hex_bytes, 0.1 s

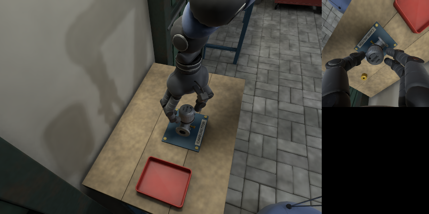R 43 489 363, 1 100 1, -94 1 -33, 53, tips 0 -39 177, 15 37 178, -15 37 178. Camera 599, -6 79 61, 100 8 0

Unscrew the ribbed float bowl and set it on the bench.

807800804800800800C1F8008338008007CD800800800800
